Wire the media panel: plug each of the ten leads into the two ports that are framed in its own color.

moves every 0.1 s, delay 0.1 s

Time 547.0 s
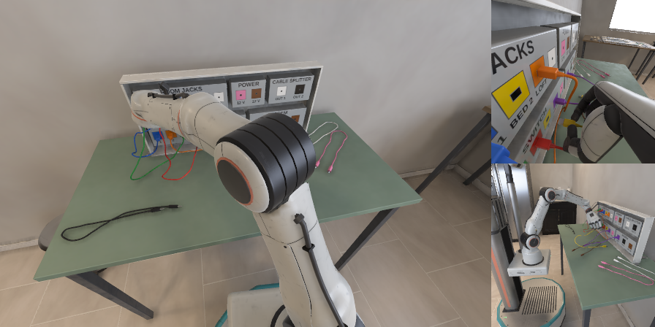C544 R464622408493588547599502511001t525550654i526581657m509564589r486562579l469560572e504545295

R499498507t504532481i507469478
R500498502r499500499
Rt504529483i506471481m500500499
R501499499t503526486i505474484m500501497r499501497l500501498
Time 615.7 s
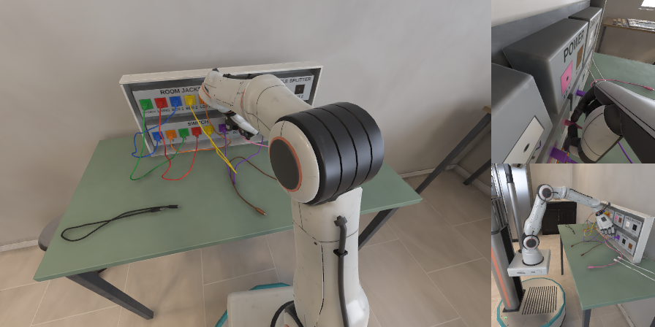C544 R491622424470587540594520526001t523551655i526582658m509564588r485561579l468559572e521539293

Rt501494499i499505499m500499508r501497509l501497507
Rt501499499i500501499m500500509r500498505l503496506
R501498498t501500500i500500499m500500508r500498509l502498507
R504493491t500499500i500502499m500499507r500499507l501500505
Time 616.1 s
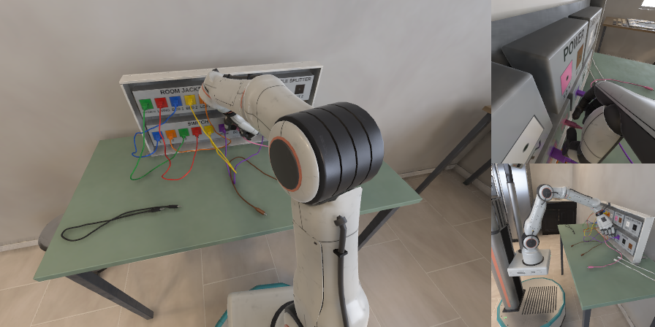C544 R491622424470587540594520526010t524545654i525588657m509563599r486558586l469555579e521539293

R507488482i500502500m500499505r500499506l500501504
R510487469r500500503l501500503
R511491460t500499500
R511493454
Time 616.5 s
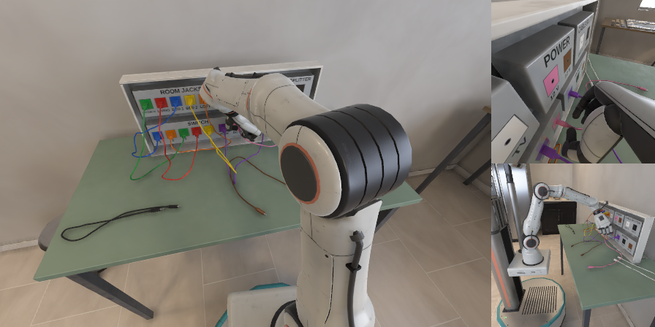C544 R494618414470586541594520526011t524543654i525590657m509561605r486557593l470556584e526534281

R511495452
R511496455
R509497462
R507498469
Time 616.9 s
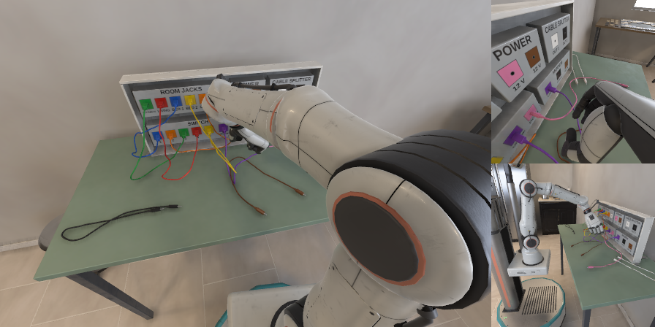C544 R498616395470586542594520526012t524543654i525590657m509561605r486557594l470555584e534532264

R506498475
R504498486
hold
hold
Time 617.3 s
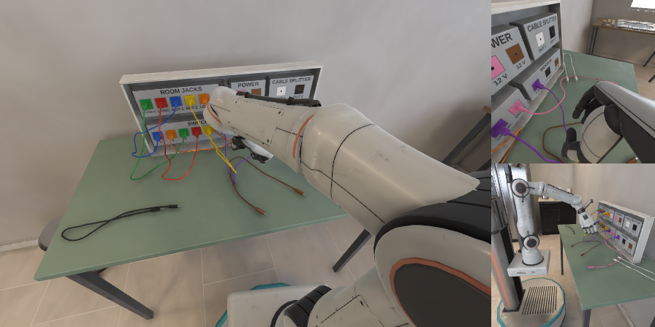C544 R500615386470586541594520526012t524543654i525590657m509561605r486557594l470555584e537532259

hold
hold
hold
R500498500
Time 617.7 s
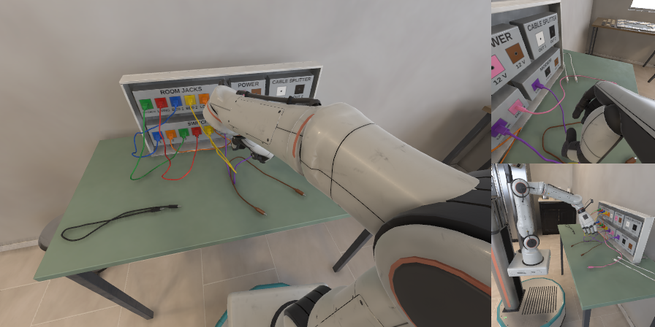C544 R500615387470586540594520526012t524543654i525590657m509561605r486557594l470555584e537532259

R500492500e500492500
R501483499e500483500
R501476499e500478499
R501473499e500479499
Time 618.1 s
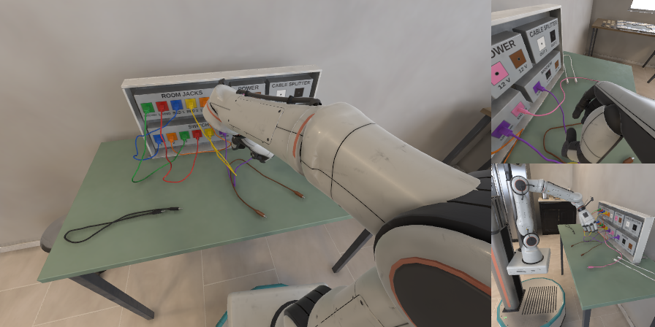C544 R500615386470586540594520526012t524543654i525590657m509561605r486557594l470555584e537532259

R500475500e500480500
R500478500e500480500
R501481500e500480501
R501483500e500479501
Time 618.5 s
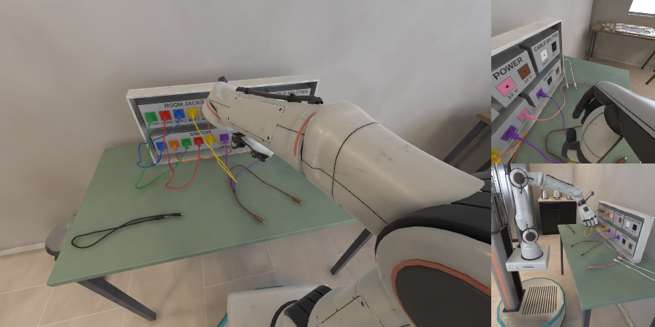C544 R500614386470587540594520526012t524543654i525590657m509561605r486557594l470555584e537532259

R501488500e499481502
hold
hold
hold
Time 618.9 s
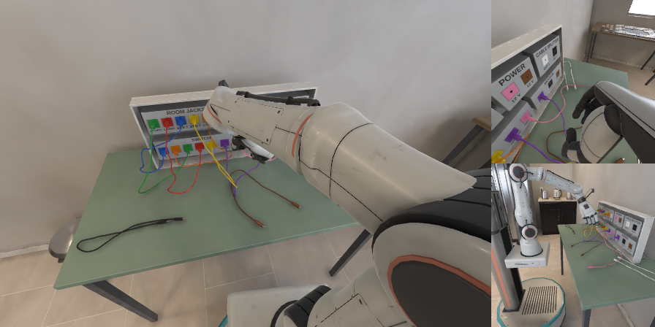C544 R500616387470587540594520526012t524543654i525590657m509561605r486557594l470555584e537532259

hold
hold
B500498500
B502489500
B506475500
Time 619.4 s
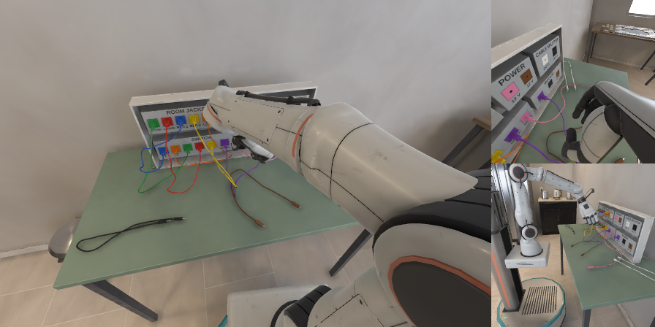C544 R501615387470587540594520526012t524543654i525590657m509561605r486557594l470555584e538532259

B509461499
B511451499
B512445499
B513443500
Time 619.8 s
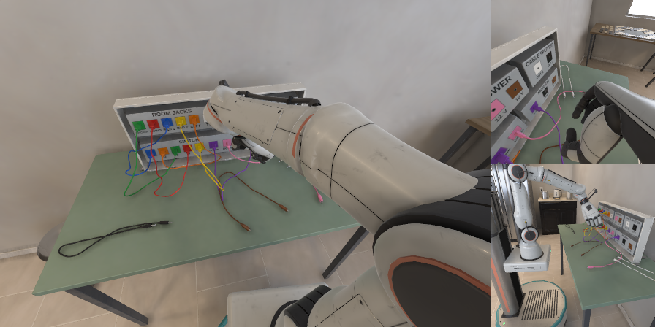C544 R501615387471587541595520526012t524543654i525590657m509561605r486557594l470555584e541532260

B512446500
B511453499
B508463499
B505476500
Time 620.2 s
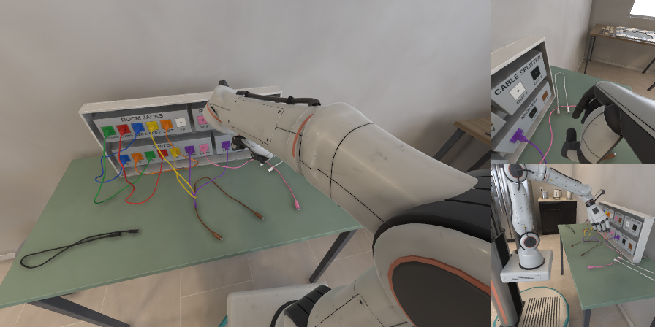C544 R500616387470586540594521526012t524543654i525590657m509561605r486557594l470555584e538532259

B502490500
hold
hold
hold
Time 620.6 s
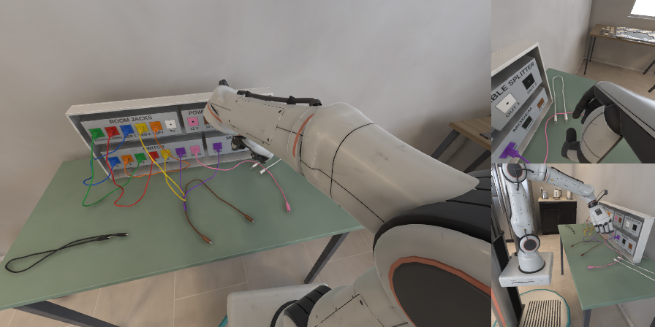C544 R500615387470586540594521526012t524543654i525590657m509561605r486557594l470555584e537532259

hold
R503501499500495500500
R504502499500490500500
R506502498501487500500
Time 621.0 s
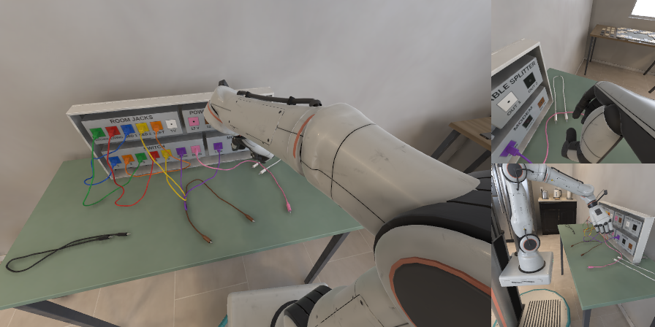C544 R501616386468587539593520531012t524543654i525590657m509561605r486557594l470555584e538532257

R506502498501484500500
R507503498501482500500
R507504498501481499500
R507504498501482499500
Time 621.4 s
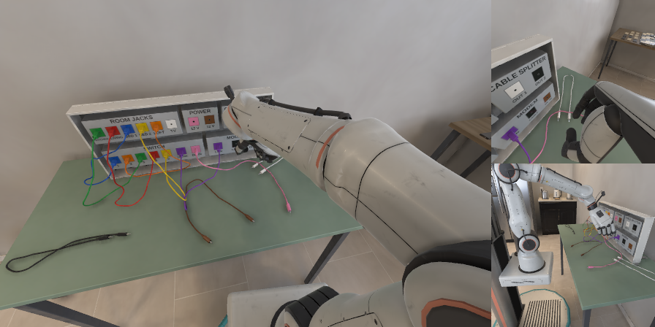C544 R503618386460586531583519553012t524543654i525590657m509561605r486557594l470555584e540533250

R507504498500482500500
R507504498500481500500
R507504498501481500500
R507504498501482500500
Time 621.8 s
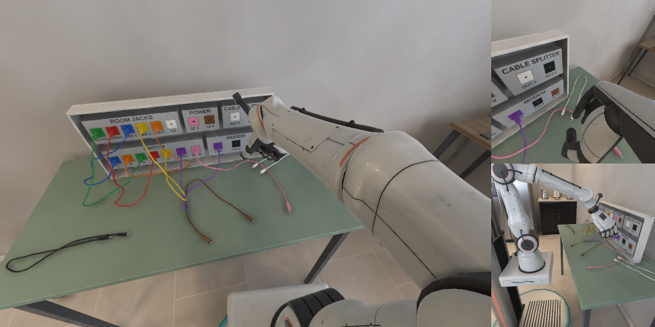C544 R505620384454587518564519574012t524543654i525590657m509561605r486557594l470555584e539533247

R507503499501482500500
R506504499501482501500
R506504499501483501500
R506504498502482500500
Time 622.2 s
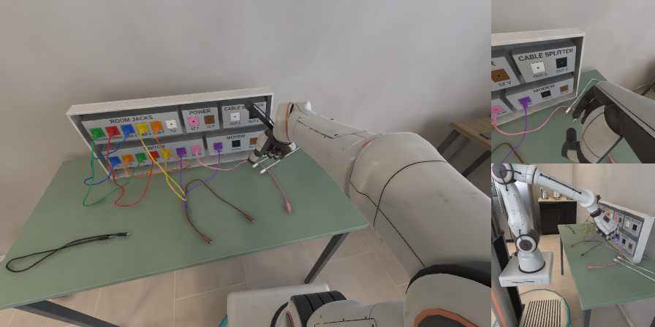C544 R507622383450587506542518589012t524543654i525590657m509561605r486557594l470555584e536533249

R506504498502481500500
R506505498501481501500
R507505499501481501500
R507505499501481501500
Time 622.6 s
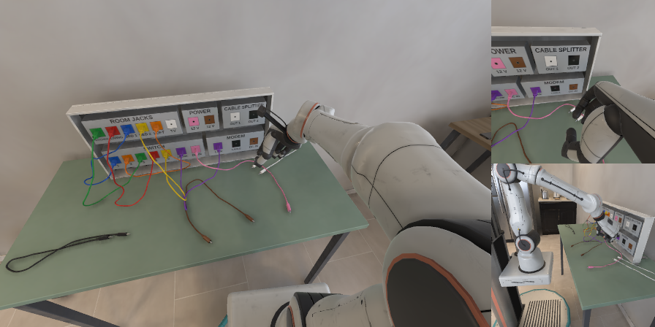C544 R510624382450587494515516598012t524543654i525590657m509561605r486557594l470555584e535532256

R506504498501481501500
R506505497501481501500
R507505498501481501500
R507506498501481501500
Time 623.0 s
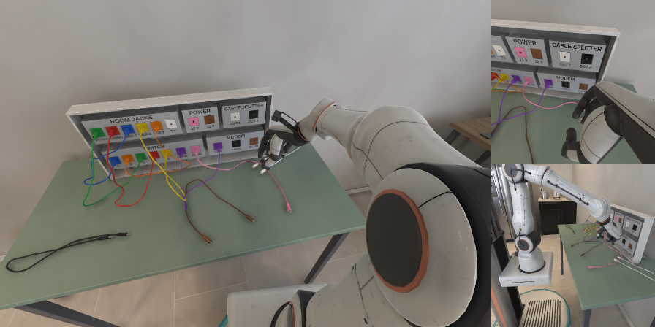C544 R513626381453586481487514598012t524543654i525590657m509561605r486557594l470555584e536532266

R506506497501482501500
R506506497500482501500
R507506497500481501500
R507506497501481501500
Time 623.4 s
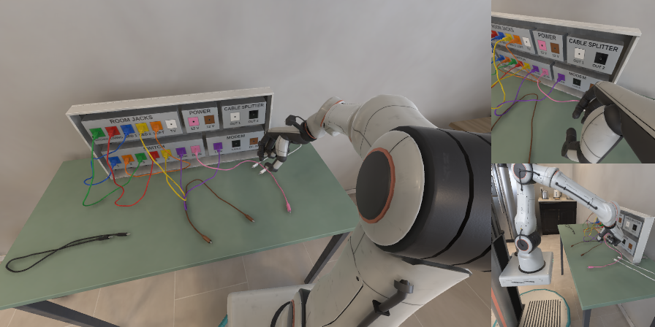C544 R516629379460586470460513591012t524543654i525590657m509561605r486557594l470555584e539533278

R507506497501481501500
R507507497500481501500
R507507497500481501500
R507507496500482502500
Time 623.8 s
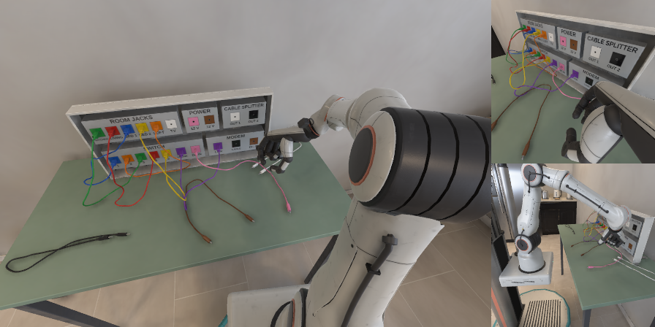C544 R519632377469587461435511575012t524543654i525590657m509561605r486557594l470555584e542536289

R507507496500482502500
R507508495500481502500
R507508495500481501500
R508508495499481501500
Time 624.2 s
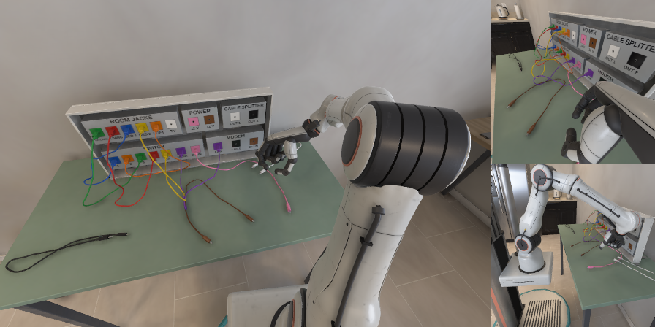C544 R523636375479586454416508554012t524543654i525590657m509561605r486557594l470555584e545541299

R509509495499481502500
R510510494499482502500
R510510493499482502500
R511511492499481502500
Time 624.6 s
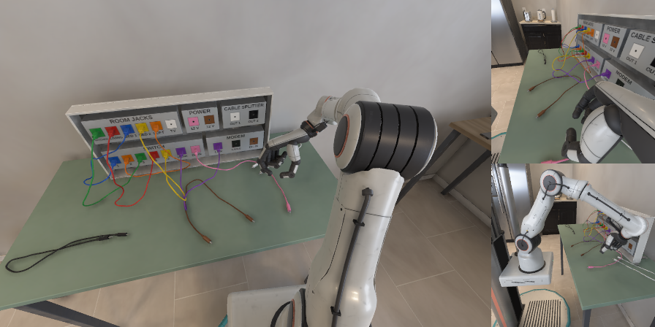C544 R528640373491586450404506529012t524543654i525590657m509561605r486557594l470555584e546546308

R512512492499481502500
R513512492499482502500
R513512492499484502500
R513513491499487501500
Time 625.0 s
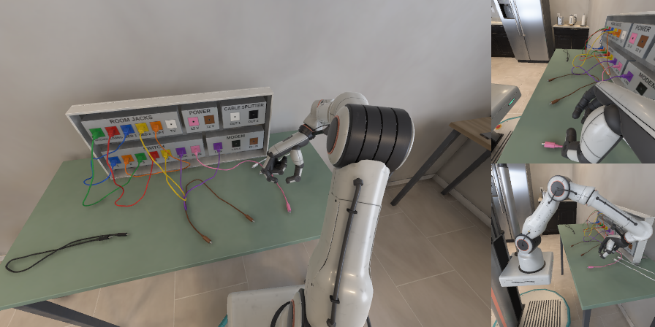C544 R534646370502586448400503501012t524543654i525590657m509561605r486557594l470555584e547551315

R513513491499489501500
R512510493498491501500
R510508494498493501500
R506505496
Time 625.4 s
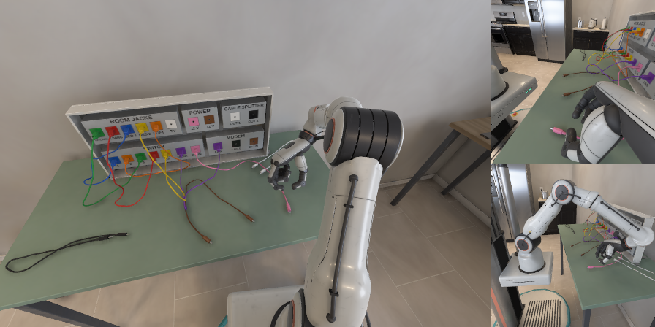C544 R539651366508585448401500486012t524543654i525590657m509561605r486557594l470555584e548554318

R502502498500499500500
hold
R500499499
R500499498
R499503493500502500500
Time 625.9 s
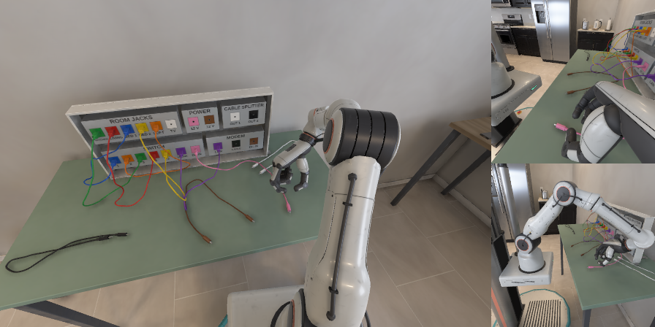C544 R540652366509585448401500484012t524543654i525590657m509561605r486557594l470555584e548554319

R498509485500504500500
R497513482500504500500
R497516482500504500500
R498518487500503500500
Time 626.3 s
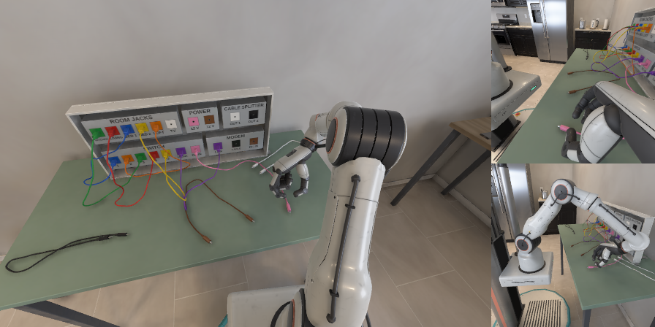C544 R539656360506584447401500488012t524543654i525590657m509561605r486557594l470555584e548551316

R499517493
R500515498
R500514499
R500509499
